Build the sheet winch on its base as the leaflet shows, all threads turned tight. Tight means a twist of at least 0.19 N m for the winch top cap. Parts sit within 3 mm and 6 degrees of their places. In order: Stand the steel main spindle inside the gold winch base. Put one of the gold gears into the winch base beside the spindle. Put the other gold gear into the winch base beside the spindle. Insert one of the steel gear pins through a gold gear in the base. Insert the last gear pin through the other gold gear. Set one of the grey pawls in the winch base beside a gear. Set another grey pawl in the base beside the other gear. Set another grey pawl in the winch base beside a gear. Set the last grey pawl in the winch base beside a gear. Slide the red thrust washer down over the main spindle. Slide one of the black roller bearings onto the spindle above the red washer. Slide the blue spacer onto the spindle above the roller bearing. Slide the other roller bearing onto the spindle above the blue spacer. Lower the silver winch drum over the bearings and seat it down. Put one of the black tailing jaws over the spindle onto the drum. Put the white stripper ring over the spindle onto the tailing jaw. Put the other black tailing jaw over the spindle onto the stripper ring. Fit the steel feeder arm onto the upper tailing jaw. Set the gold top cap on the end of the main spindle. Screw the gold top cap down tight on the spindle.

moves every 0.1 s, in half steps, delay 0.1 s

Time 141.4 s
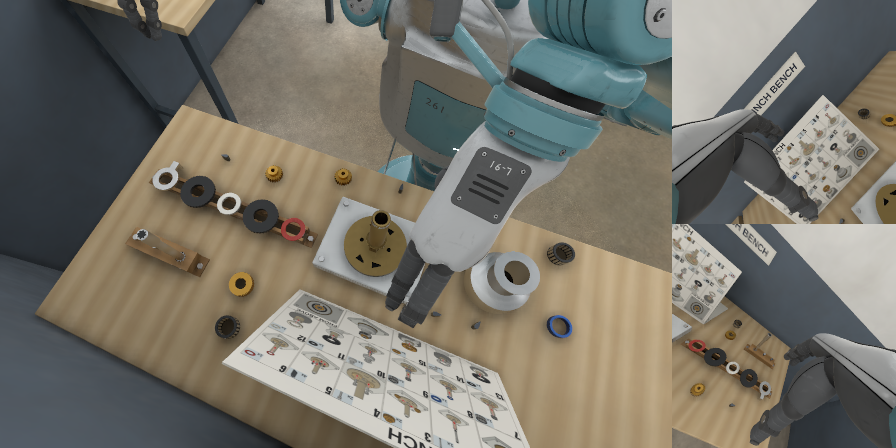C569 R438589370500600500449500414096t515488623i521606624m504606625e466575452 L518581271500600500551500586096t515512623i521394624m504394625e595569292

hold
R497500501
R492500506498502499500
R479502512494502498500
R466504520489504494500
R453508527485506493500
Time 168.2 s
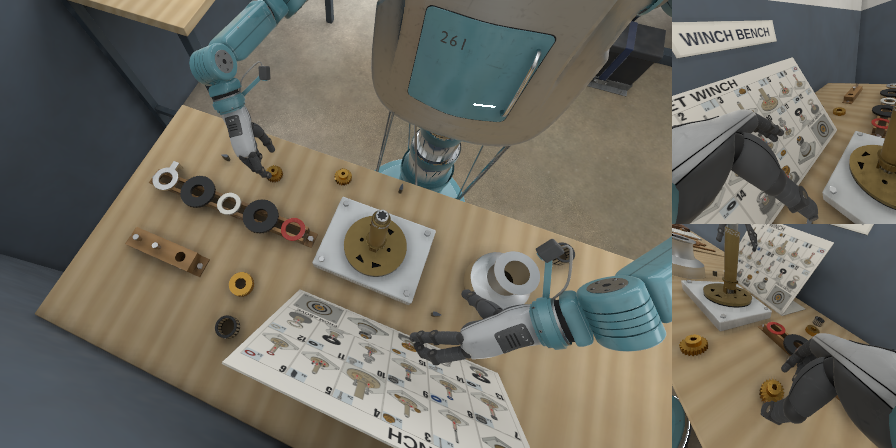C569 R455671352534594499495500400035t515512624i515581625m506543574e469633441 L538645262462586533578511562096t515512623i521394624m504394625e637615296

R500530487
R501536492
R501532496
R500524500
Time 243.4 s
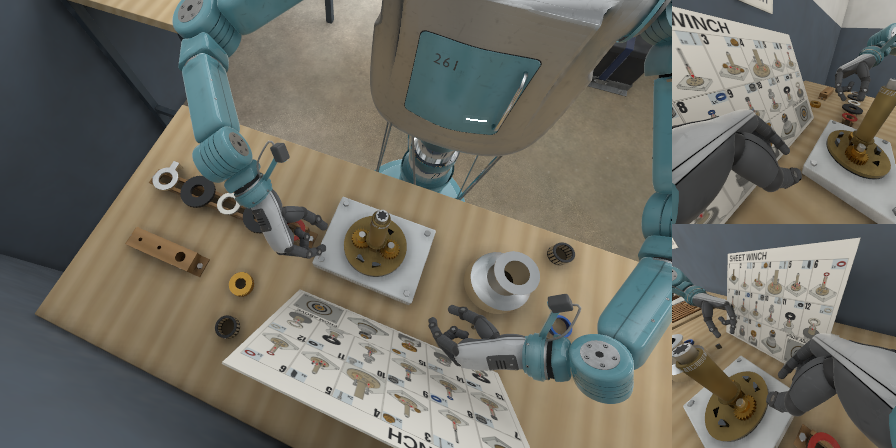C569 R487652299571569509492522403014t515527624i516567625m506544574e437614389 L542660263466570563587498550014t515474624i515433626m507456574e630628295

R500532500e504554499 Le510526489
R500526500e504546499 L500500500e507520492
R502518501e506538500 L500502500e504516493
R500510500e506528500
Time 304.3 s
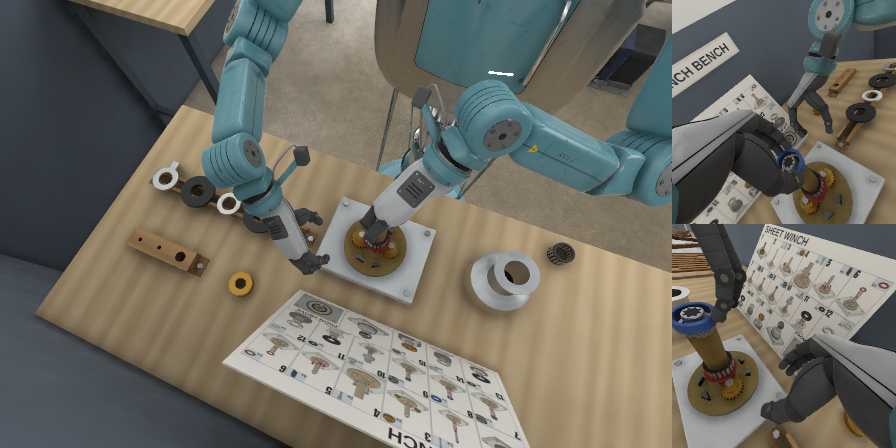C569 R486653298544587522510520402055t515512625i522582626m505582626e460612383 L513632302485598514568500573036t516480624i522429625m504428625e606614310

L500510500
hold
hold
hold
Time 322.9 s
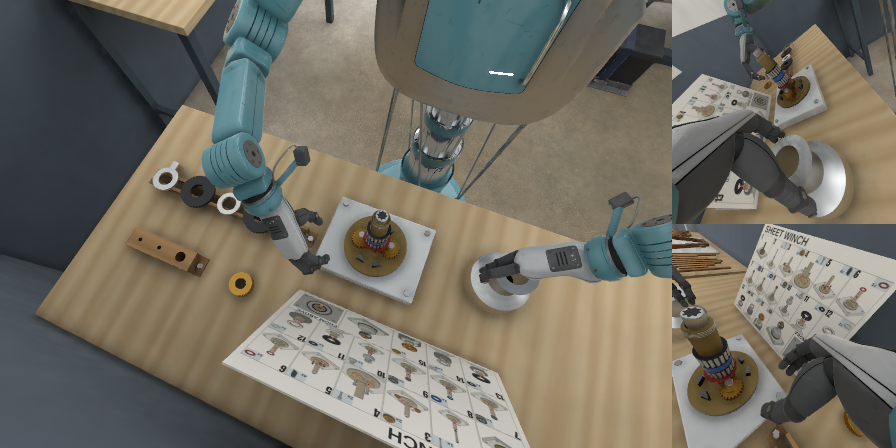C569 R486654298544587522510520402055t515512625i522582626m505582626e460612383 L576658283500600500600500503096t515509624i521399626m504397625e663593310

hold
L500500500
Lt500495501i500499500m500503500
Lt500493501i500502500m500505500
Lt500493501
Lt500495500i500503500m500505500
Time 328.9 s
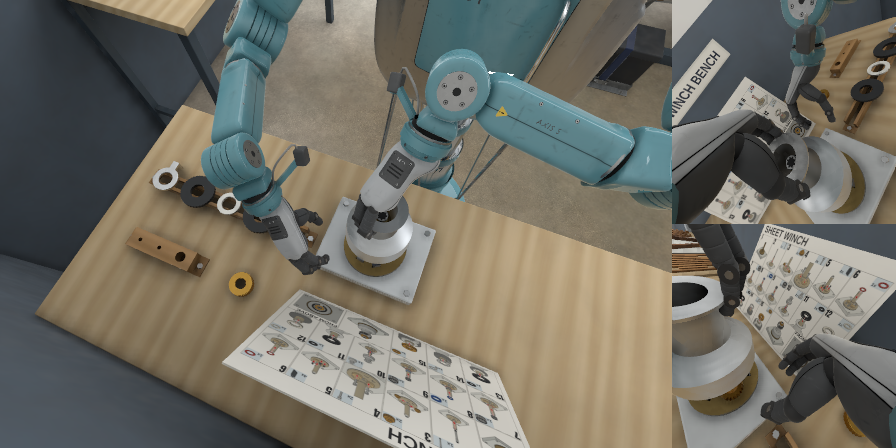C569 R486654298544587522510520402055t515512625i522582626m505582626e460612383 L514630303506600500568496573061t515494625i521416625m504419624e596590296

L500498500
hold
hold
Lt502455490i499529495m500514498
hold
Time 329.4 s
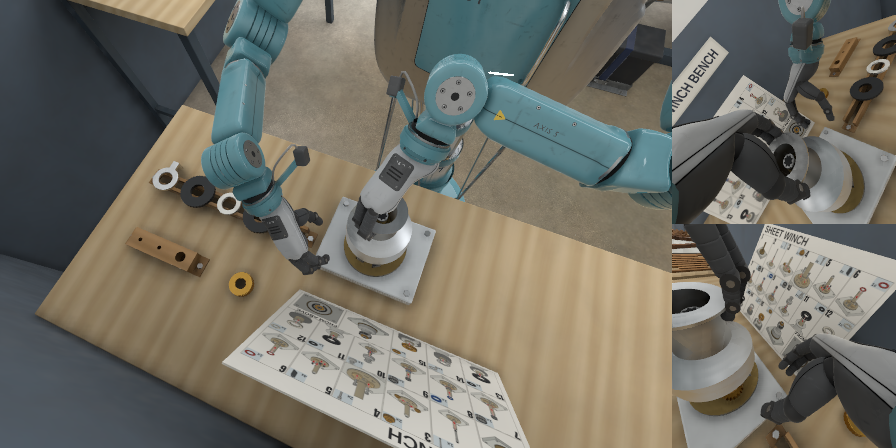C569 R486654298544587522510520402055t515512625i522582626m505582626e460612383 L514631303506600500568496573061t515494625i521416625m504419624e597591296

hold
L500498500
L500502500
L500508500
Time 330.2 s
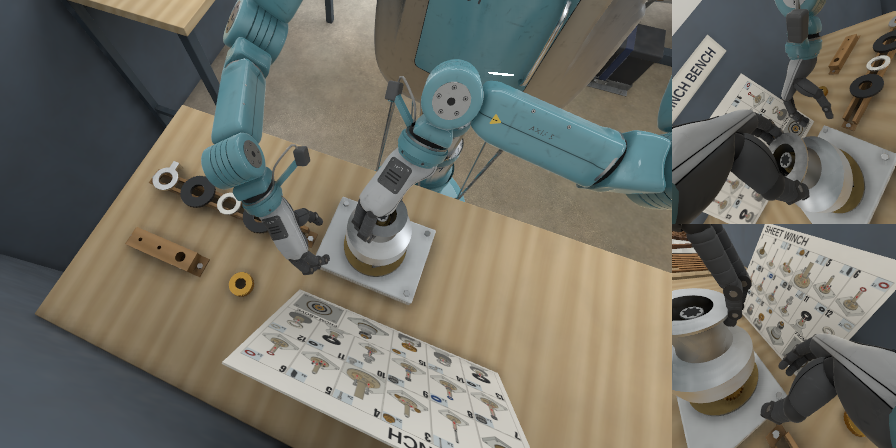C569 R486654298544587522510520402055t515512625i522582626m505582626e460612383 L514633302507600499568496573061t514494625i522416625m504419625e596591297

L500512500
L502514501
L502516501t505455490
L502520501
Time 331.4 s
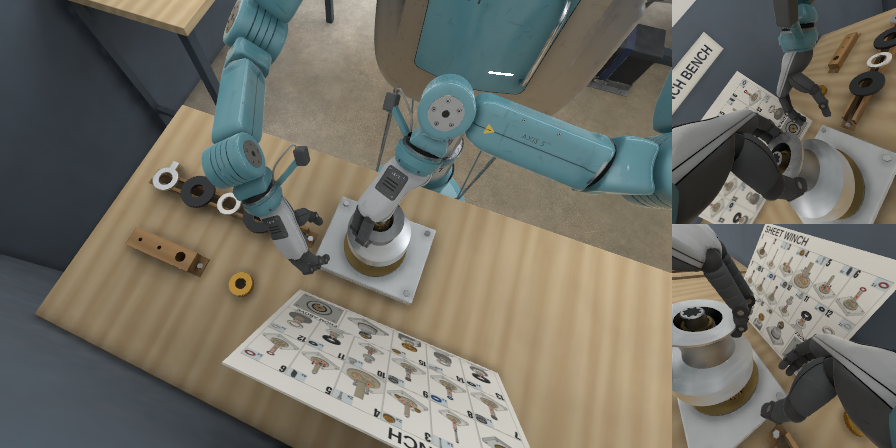C569 R486654298544587522510520402055t515512625i522582626m505582626e460612383 L513639302505600498568498573055t516488624i521417624m503419625e597594298

L505530504
L508532502t502461492i499528496m501514497
L501496498500500500500
L499492497
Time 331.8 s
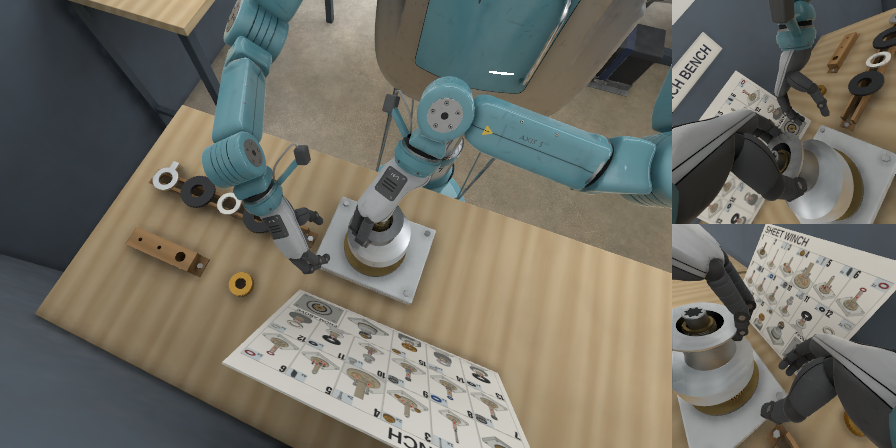C569 R486653298544587522510519402055t515512625i522582626m505582626e460612383 L513640302505600498568499573054t516488624i521417624m503419625e597595299

hold
hold
hold
hold
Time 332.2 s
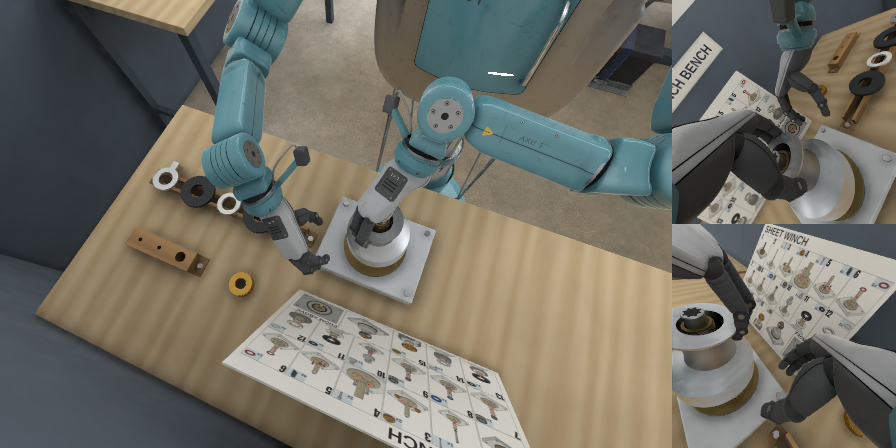C569 R486653298544587522510520402055t515512625i522582626m505582626e460612383 L513640302505600498568499573055t516488624i521417624m504419625e597595298

hold
hold
hold
hold
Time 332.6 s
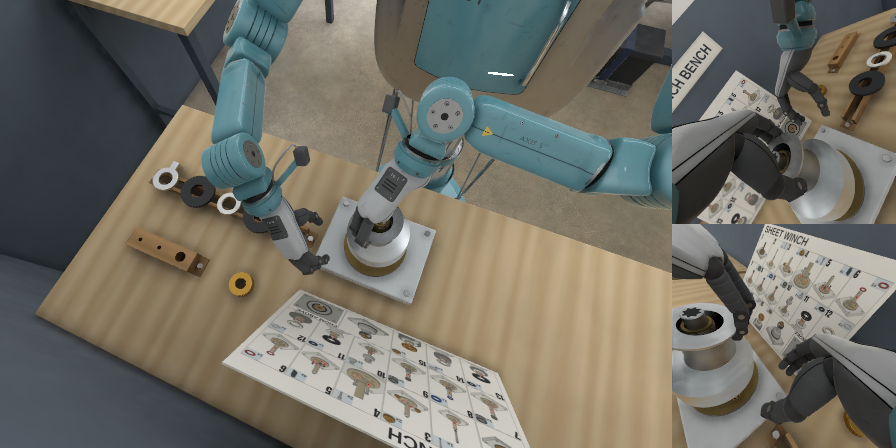C569 R486654298544587522510520402055t515512625i522582626m505582626e460612383 L512640302505600498568498573055t515488624i521417624m504419625e597595298

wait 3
L500498500t501480498i499514499m500507499
Lt501500500i500501500m500501500
Lt500501500i500499500m500499500
Lt500501500i500499500m500498500
Li500499500m500498500
Lt499500500i500499500m500497500
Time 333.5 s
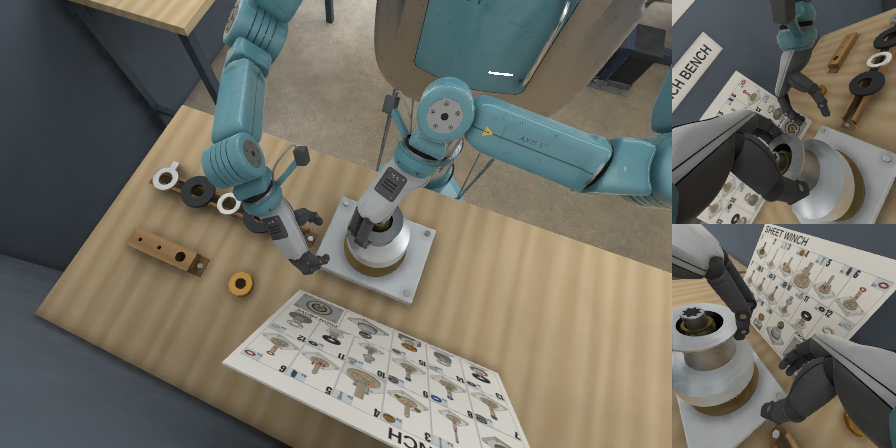C569 R486654298544587522510520402055t515512625i522582626m505582626e460612383 L512640302505600498568499573062t516492624i522414625m503417625e597595298

Lt499506500i500493500m500491500
Lt499513500i499486500m501486500
Lt499519499i499486501m501485500
Lt500511500i500492501
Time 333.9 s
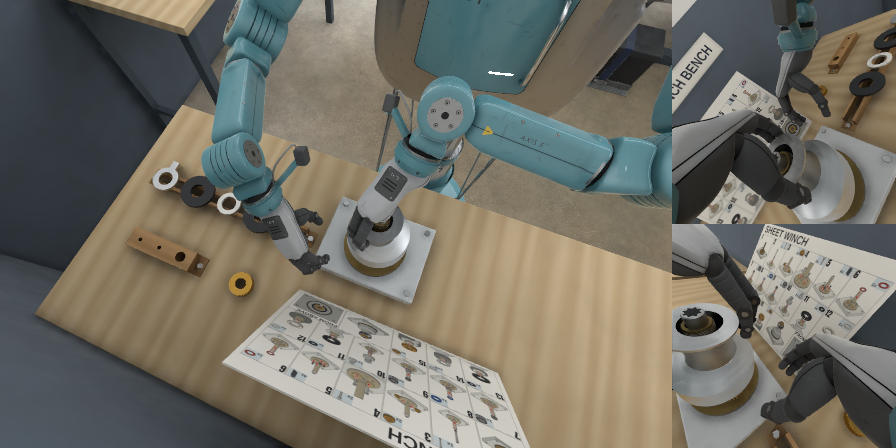C569 R486653298544587522510520402055t515512625i522582626m505582626e460612383 L512639302504600498568499573082t515501624i521403625m504406625e597595298

Lt500503500m500495500
Li500501500
hold
hold
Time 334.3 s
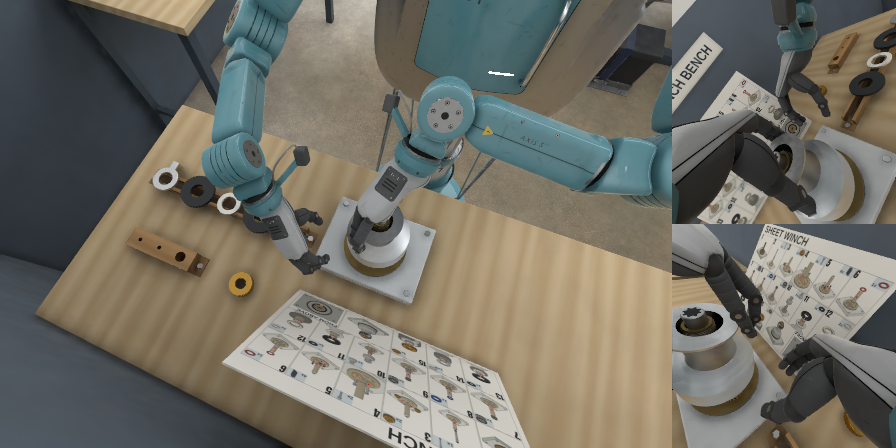C569 R486654298544587522510520402055t515512625i522582626m505582626e460612383 L512639302505600498568499573094t515508624i521400626m504399625e597595298

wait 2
L502496501i500496498
L502486501i500495498
L500476500i500495498
L499466502i500495497
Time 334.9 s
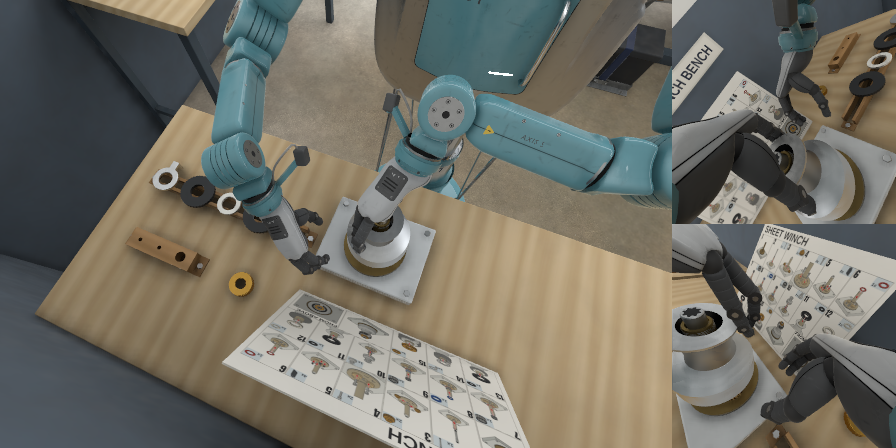C569 R486654298544587522510520402055t515512625i522582626m505582626e460612383 L513638302505600498568498573093t515508624i521401626m504399625e597595298

L499466502i500497499
L498474499
L500484500
L500492500
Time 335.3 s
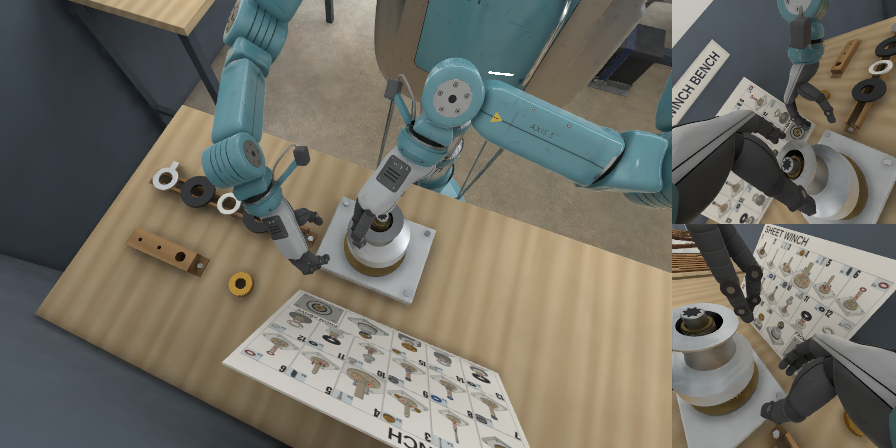C569 R486653298544587522510520402055t515512625i522582626m505582626e460612383 L512632302504600498568499573093t515508624i521401626m504399625e596592297

L500498500
hold
hold
L503502499501500503500t500494500i500500499m500505500
L506504500503500505500t500488500i500505499m500511500
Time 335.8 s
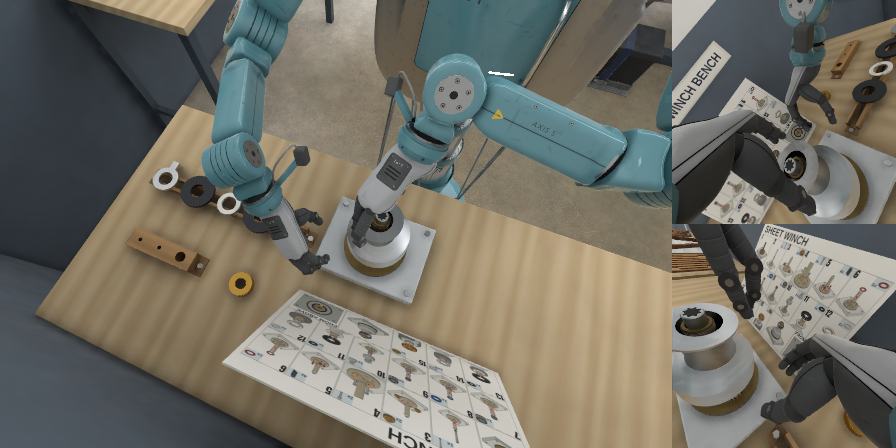C569 R486653298544587522510520402055t515512625i522582626m505582626e460612383 L512631302504600498568499573093t515508624i521402626m504399625e596592297

L506504500504500506500t500488500i500505499m500512500
L507504498504500506500t500489500i500504498m500512500
Lt500488500i501507499m500512500
Lt500495500i501510500m500506500
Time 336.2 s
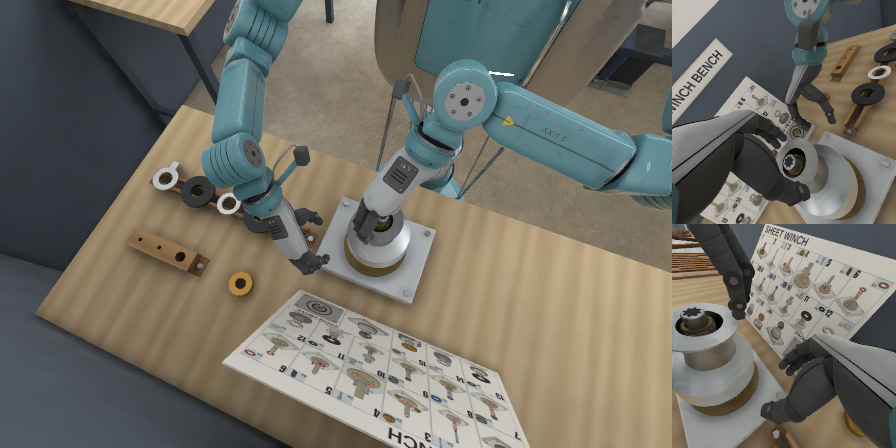C569 R486653298544587522510520402055t515512625i522582626m505582626e460612383 L514632302500600500568499573068t515494624i521408626m504413625e599593297

Lt500496500i500512500m500505500
Lt500497500i500504500m500503500
Li500504500m500503500
Lt500497500i500503500
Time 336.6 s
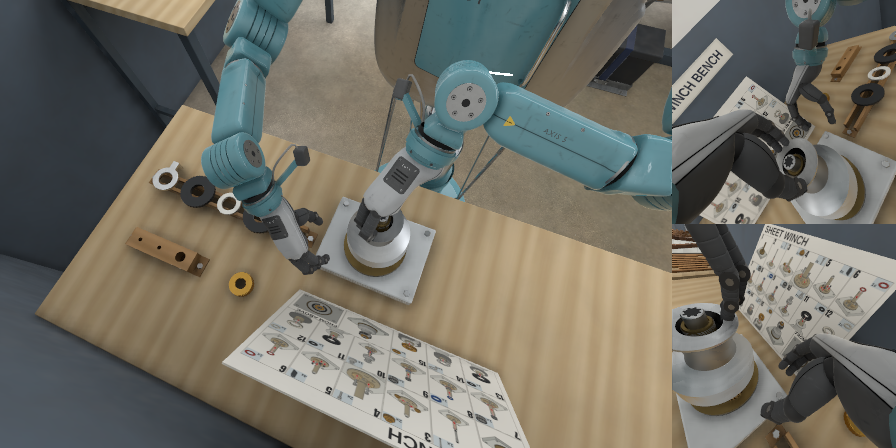C569 R486653298544587522510520402055t515512625i522582626m505582626e460612383 L514632302500600501568499573054t515488624i521419626m504419625e600593297

Lt501484498i500513499m500506499
Lt500497500i500503500m500502500
Lt500502500i500498500m500499500
L500504500
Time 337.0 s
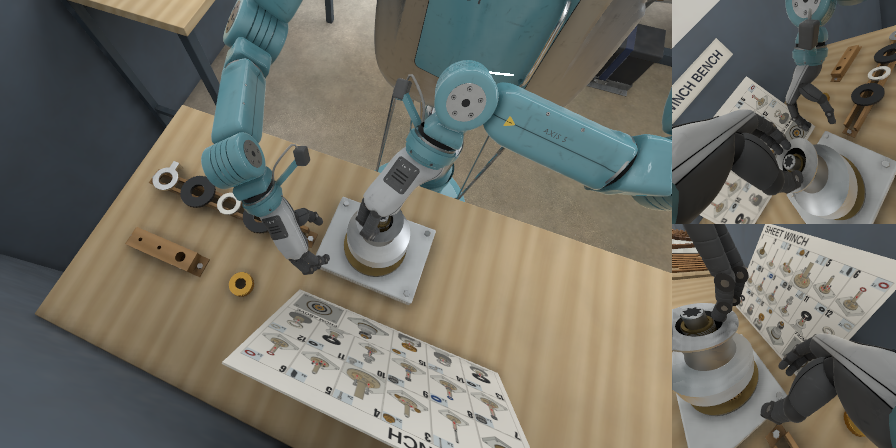C569 R486653298544587522510520402055t515512625i522582626m505582626e460612383 L514632302500600501568499573039t515479624i521426625m504424625e600593297

L499510502m500498500
L499514502
L499514502
L500516500
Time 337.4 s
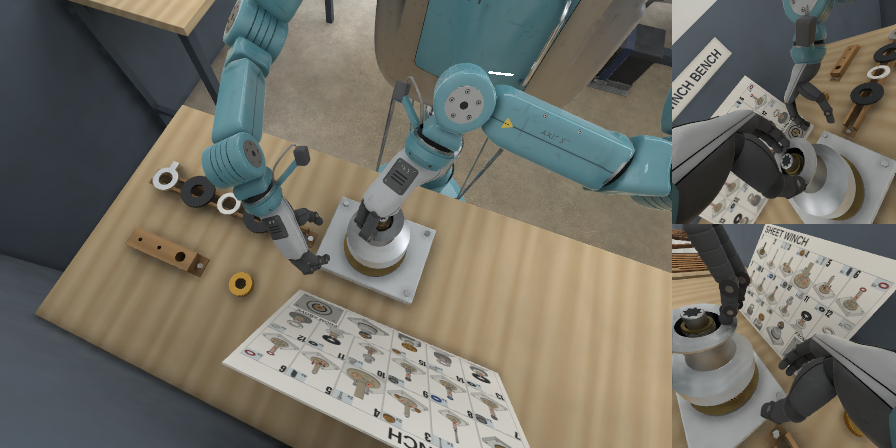C569 R486653298544587522510520402055t515512625i522582626m505582626e460612383 L513633302500600501568499573049t515486624i521422625m504421625e600594297

L501518498
L501520498e504502501
L503522499e504502501
L503522499i500499500
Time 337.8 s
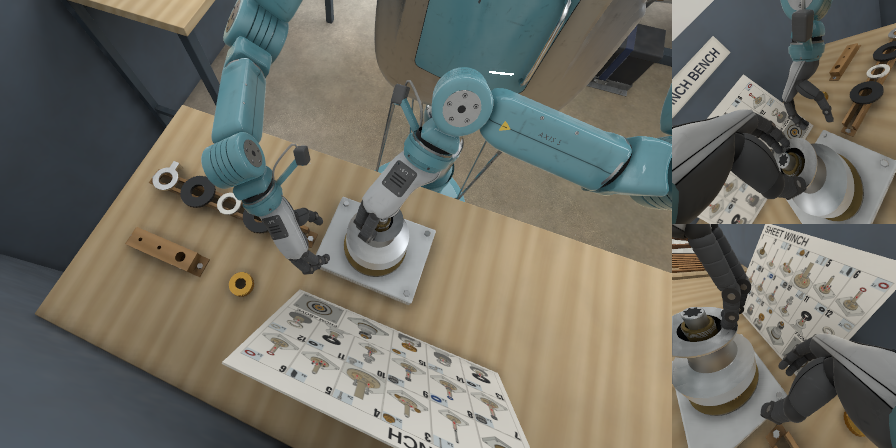C569 R486653298544587522510520402055t515512625i522582626m505582626e460612383 L513635302500600500568500573050t515486624i521422625m504422625e600594297

L503524499t501498500m500499501
L503522499
L500522500
L500524500500500500500t501497500
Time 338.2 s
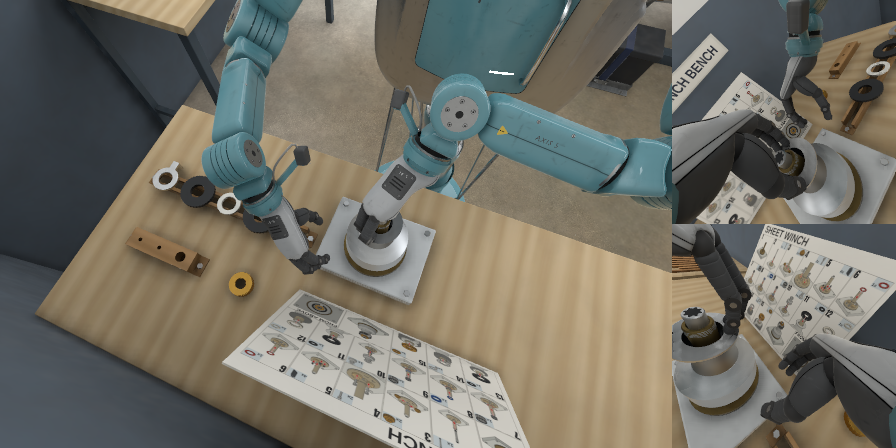C569 R486653298544587522510520402055t515512625i522582626m505582626e460612383 L513637302500600500568500573050t515486624i521421625m504421625e600595298

L502524501m500499501
L503526499
L503530499m500498502
L503534499t501496501
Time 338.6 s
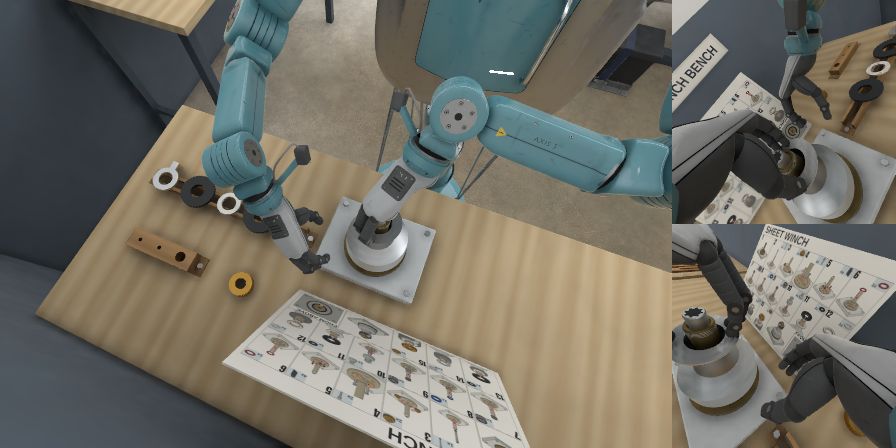C569 R486653298544587522510519402055t515512625i522582626m505582626e460612383 L513638302499600500568501573050t515487624i521421625m504423625e601596298

L503538499t501495501m501497502
L504540499m501496502
L504544499t501493500m501495502
L504548499m501494502
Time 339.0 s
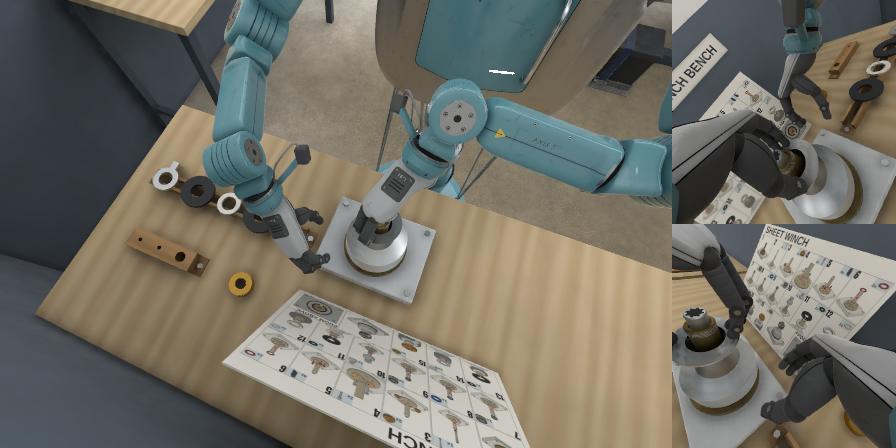C569 R487653299544587522510519402055t515512625i522582626m505582626e460612383 L513639302499600500568501573050t515488625i521422625m504424625e601596298

L504550499t501492499
L497502497500500500500m501493502
Lt502491500i499499500m501493503
Lt501497500
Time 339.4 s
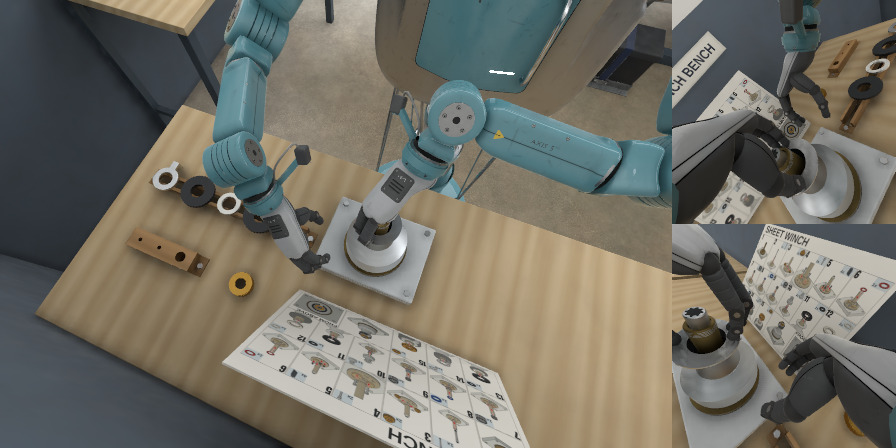C569 R487653298544587522510519402055t515512625i522582626m505582626e460612383 L513640302500600500568500573048t515484624i521421625m504421625e601597299

Lt500503500i500501500m499502499
Lt499505500m499502499
L501502498m499504499
hold
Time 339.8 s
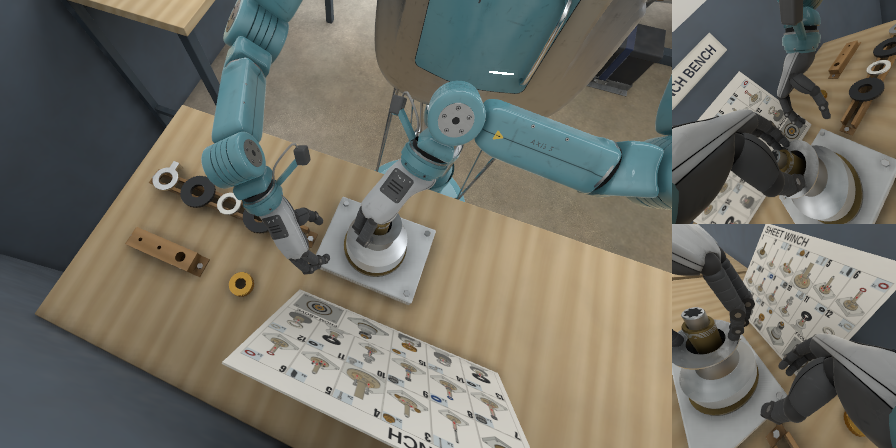C569 R486653298544587522510520402055t515512625i522582626m505582626e460612383 L513640302499600499568501573048t515484624i521421625m504419626e601597299

Lt500501500m500502500
hold
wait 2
Lm500499500
hold
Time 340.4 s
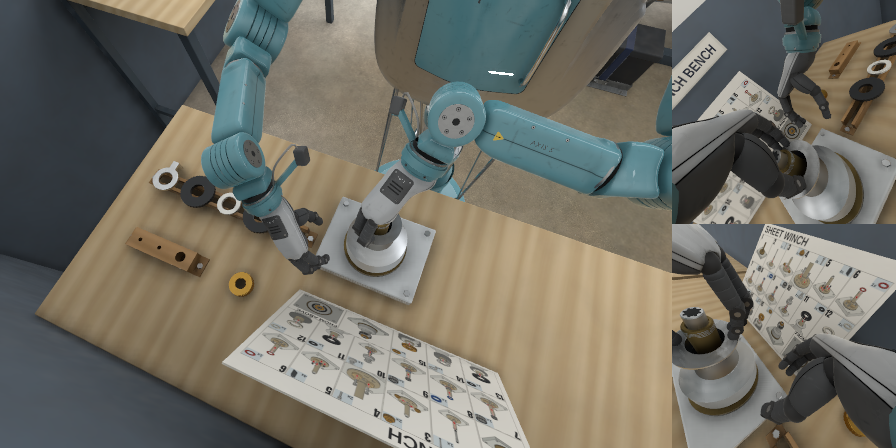C569 R486653298544587522510520402055t515512625i522582626m505582626e460612383 L513640302499600500568501573049t515485624i521421625m504421626e601597299

hold
L504496501501500498500
L506494500501500496500
L506496500
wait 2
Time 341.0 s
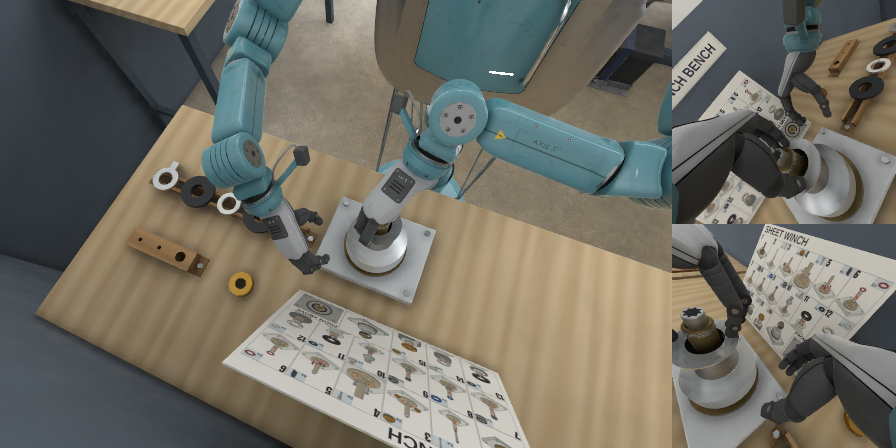C569 R486653298544587522510520402055t515512625i522582626m505582626e460612383 L514639302500600500568500573049t515485624i521421625m504421626e601596298

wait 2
L500502500
L497506501
L497510501
L499512502
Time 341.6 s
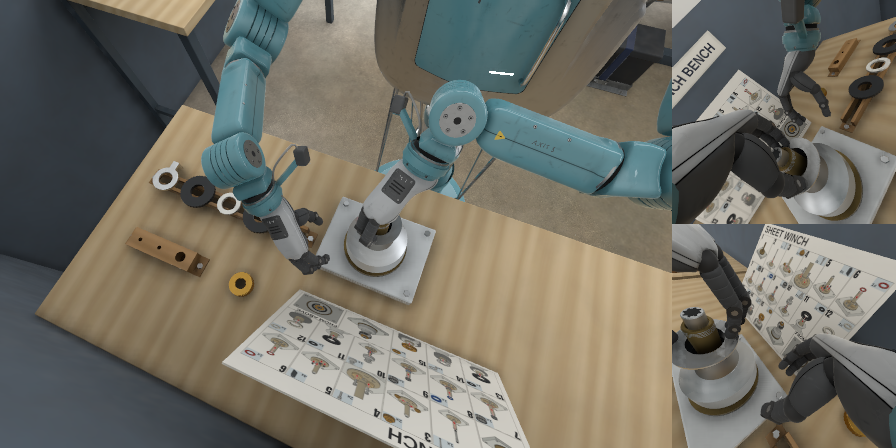C569 R486653298544587522510520402055t515512625i522582626m505582626e460612383 L514639302500600500568500573049t515485624i521421625m504421626e601597298

L501514503
L501518503
L501522503
L502528501
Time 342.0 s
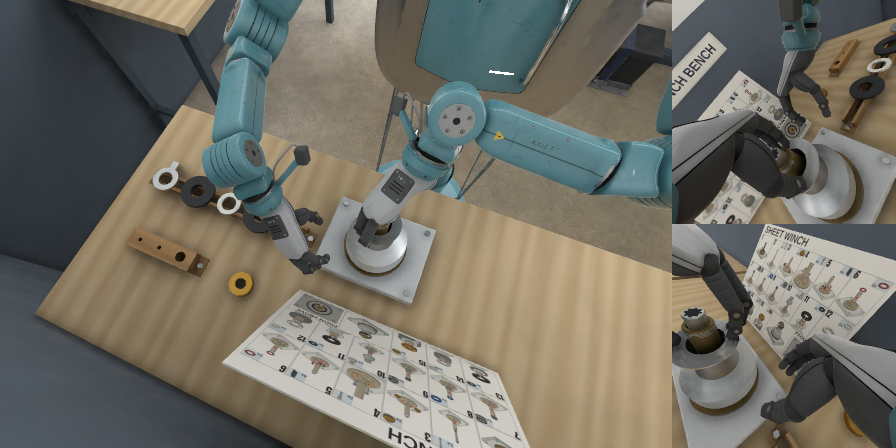C569 R486653298544587522510520402055t515512625i522582626m505582626e460612383 L513640302499600499568501573049t515485624i521422625m504422625e601597299

L502532501i500499500m501499501
L503538503
L503542503m501498502
L505546504m501497502
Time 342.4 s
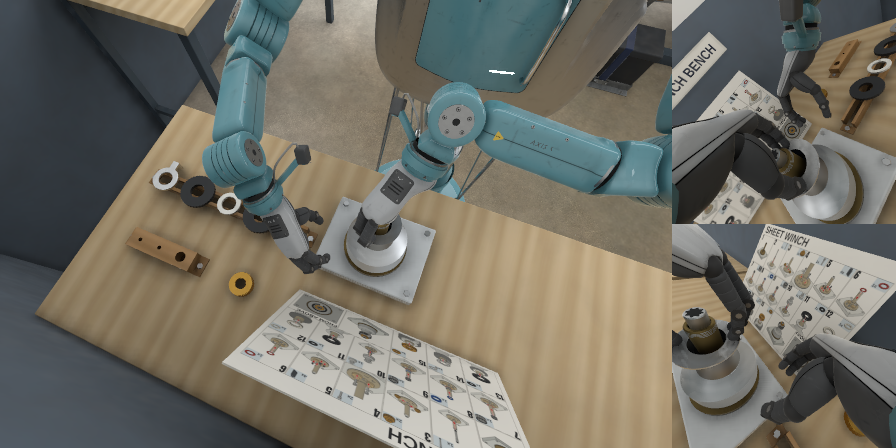C569 R487653298544587522510519402055t515512625i522582626m505582626e460612383 L513640302499600499568501573049t514487624i521423625m504423624e601597299

L497502497500500500500t501498501i501497501
Lt502497501i501496501
Lm500497502
Lt501500500i500501500m500499500
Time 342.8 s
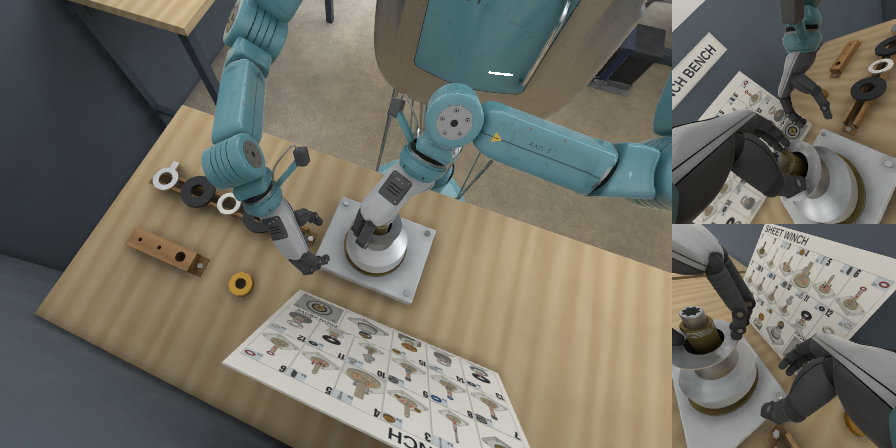C569 R486654298544587522510520402055t515512625i522582626m505582626e460612383 L512640301499600499568501573049t515485625i521420626m505421626e600598299

Lt500501499
hold
Lm499500500
Lt499500500
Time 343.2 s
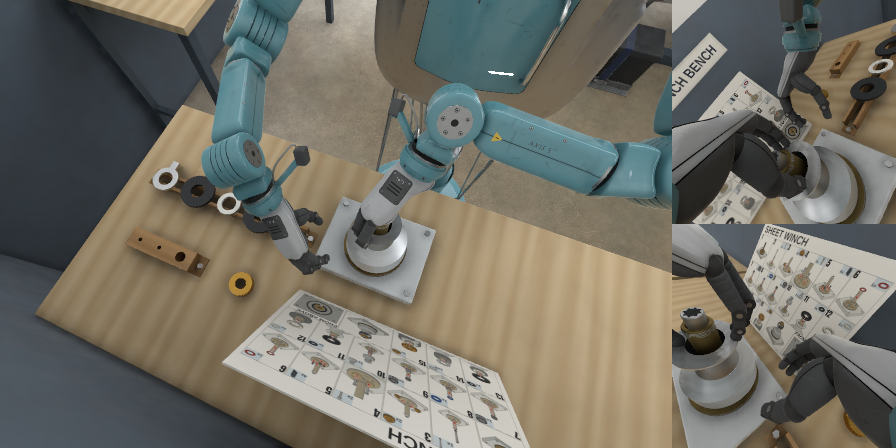C569 R486653298544587522510520402055t515512625i522582626m505582626e460612383 L512640301499600499568502573049t516485624i521421626m505421625e601598299

hold
hold
Lm500501501
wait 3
L506498502503500497500
L511494506
L507494504503498497500m500501499
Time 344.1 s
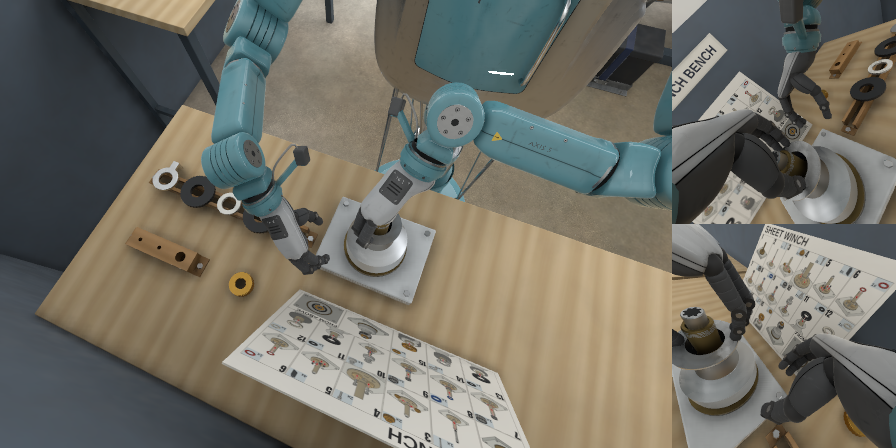C569 R486653298544587522510520402055t515512625i522582626m505582626e460612383 L513640302499600499568501573049t515485624i521421626m504421626e601598299

Lm500500499
hold
L500500500
hold
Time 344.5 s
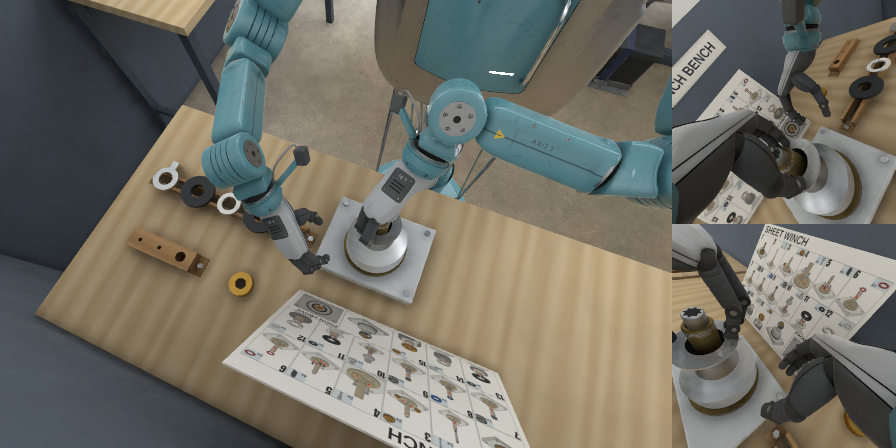C569 R486653298544587522510520402055t515512625i522582626m505582626e460612383 L514639302501600501568499573049t515485624i521421626m504421625e601597299

hold
L500504500
L500508500
L500512500
L500512500
L500516500
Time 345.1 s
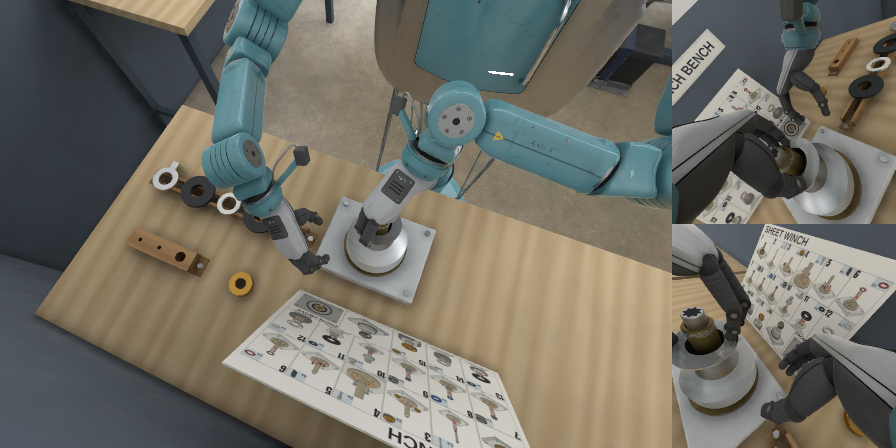C569 R486653298544587522510520402055t515512625i522582626m505582626e460612383 L514640302500600500568499573049t515485624i521421626m504422625e601598299

L502520501
L502524501i500499500
L502528501m500498501
L504534501503502497500m501498502
